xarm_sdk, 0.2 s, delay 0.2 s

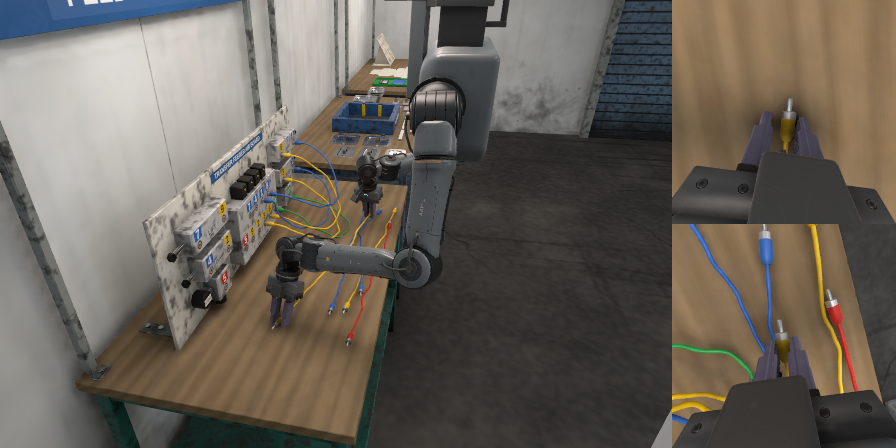R 255 -242 61, -4 -21 -98, -98 19 0, 14. L 415 347 17, 12 35 -93, 95 -31 1, 28. Base. Camera 32 1247 871, 20 -85 -49, -97 -22 -2
right.set_servo_cartesian([254.9, -242.2, 60.9, 179.9, -12.2, -101.2])
right.set_gripper_position(127)
left.set_servo_cartesian([414.9, 347.5, 17.2, 179.7, -21.8, 72.2])
left.set_gripper_position(249)
base.move(0.0, 0.0, 0.0)

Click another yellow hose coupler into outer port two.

right.set_servo_cartesian([254.9, -241.9, 61.2, 179.9, -12.2, -101.2])
right.set_gripper_position(3)
left.set_servo_cartesian([419.0, 343.5, 16.2, 179.7, -21.8, 72.2])
left.set_gripper_position(0)
base.move(0.0, 0.1, 0.0)
